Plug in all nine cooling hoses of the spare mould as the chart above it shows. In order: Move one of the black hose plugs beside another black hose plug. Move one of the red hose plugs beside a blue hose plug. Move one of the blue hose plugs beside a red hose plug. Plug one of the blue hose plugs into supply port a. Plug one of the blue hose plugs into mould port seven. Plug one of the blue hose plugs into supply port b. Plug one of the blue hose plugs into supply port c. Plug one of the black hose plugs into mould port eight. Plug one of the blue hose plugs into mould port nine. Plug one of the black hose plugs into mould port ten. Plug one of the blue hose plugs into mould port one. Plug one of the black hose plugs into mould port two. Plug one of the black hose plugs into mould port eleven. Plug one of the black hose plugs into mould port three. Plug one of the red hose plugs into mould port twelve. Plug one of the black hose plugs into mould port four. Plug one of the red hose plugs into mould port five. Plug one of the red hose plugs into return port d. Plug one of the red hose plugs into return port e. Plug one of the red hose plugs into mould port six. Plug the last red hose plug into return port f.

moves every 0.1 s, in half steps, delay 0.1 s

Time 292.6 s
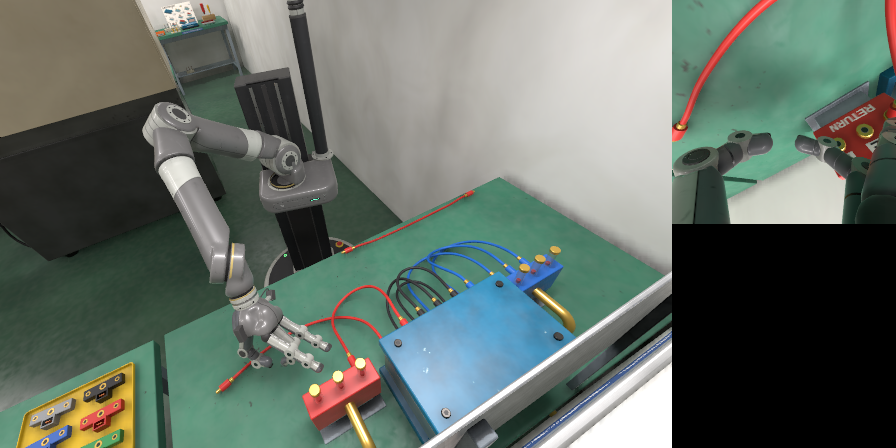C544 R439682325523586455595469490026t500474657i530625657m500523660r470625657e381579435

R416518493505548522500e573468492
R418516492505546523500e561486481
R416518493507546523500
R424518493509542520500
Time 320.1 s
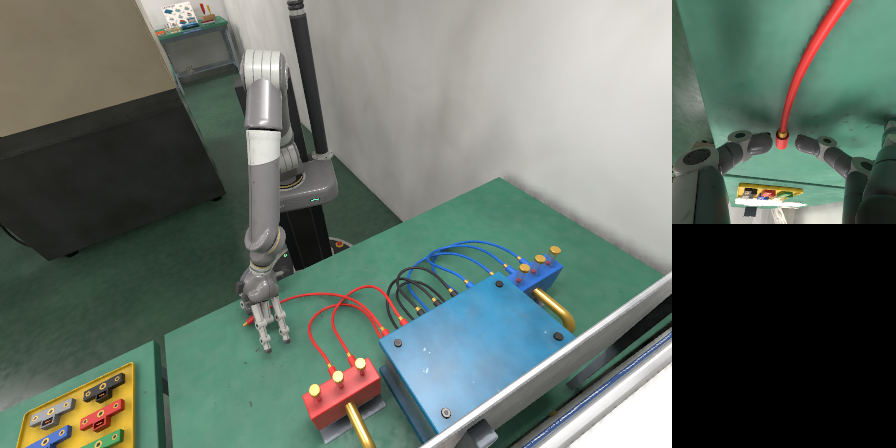C544 R410700367466589470567500425027t500474658i530626656m500524661r470625657e448559445

R503520501t500504500m500495500
Rt500505500m500494499
hold
Rm500495500
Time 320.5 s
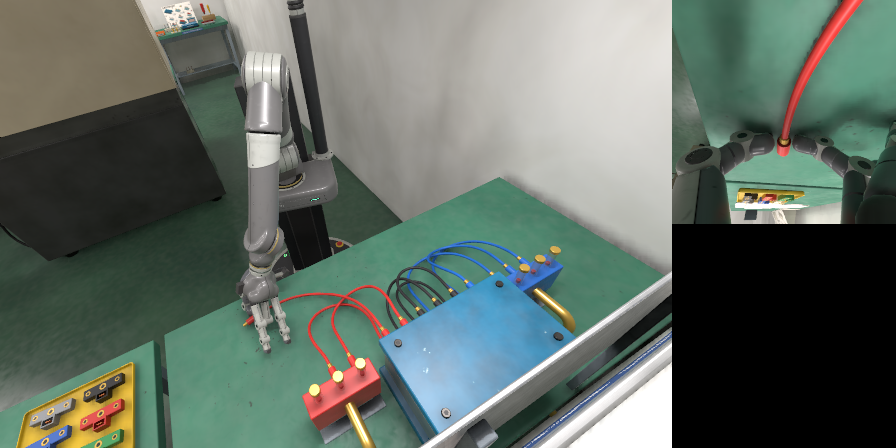C544 R410702367468589468566497425019t500477657i530628654m500519660r470625657e448560444

Rt500502501m500495500
Rt500502501m500495500
Rt500498501m500499500
Rt500505498i500493506m500490494r500496503
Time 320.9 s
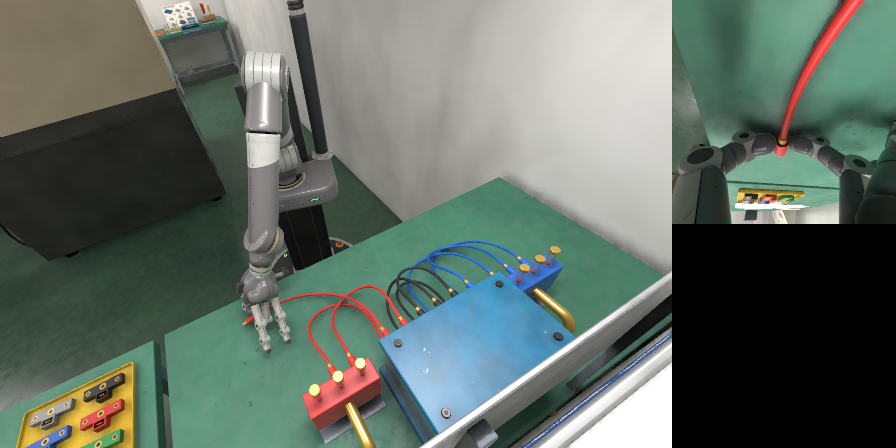C544 R410702367468589468566497425014t500479657i530628654m500516660r470625657e448560444

Rt500511494m500480487r500493506
Rt500517491m500474482r500493506
Ri500493506m500476484r500492506
Rt500518491i500492507m500474484r500492506
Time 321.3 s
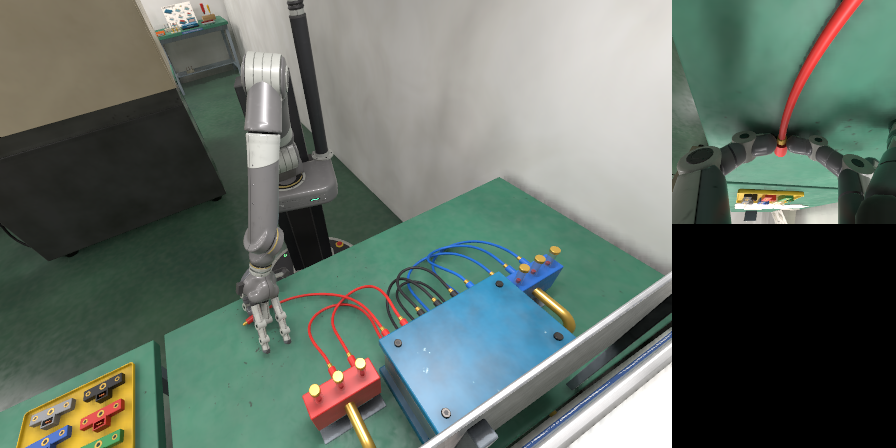C544 R410702367469589468566496425011t500479656i530627654m500513658r470618662e448560444

Rr500492506
Rr500492505
Rr500492505
R502506499r500492505
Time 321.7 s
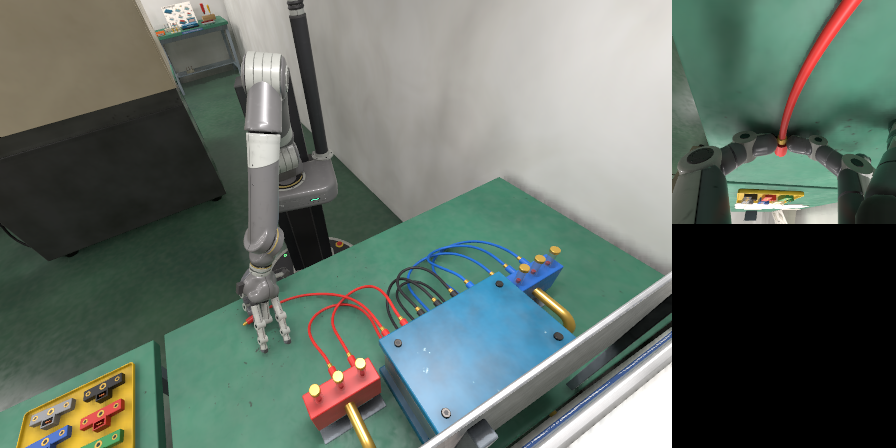C544 R410702367469589468566496425010t500480657i530627654m500513659r470610669e448560444

R503486497504496507500r500492505
R506460494502492506500
R519442486497482499500t500517489i500493506
R530438476491474492500t500516491i500492506m500476485
